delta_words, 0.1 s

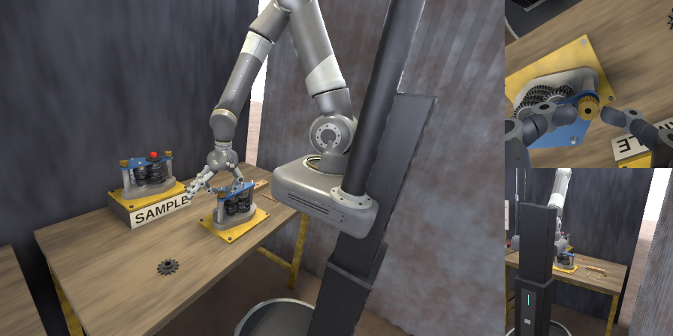R -79 417 766, 0 100 0, -93 1 -37, 27, tips 0 -26 158, 30 123 158, 0 24 160, -30 118 163. Base. Camera 589, 3 37 93, 100 -9 0

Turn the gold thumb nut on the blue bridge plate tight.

R right 1 near 1 ccw 27t500500500i500500500m500500500r500506496 B500500500
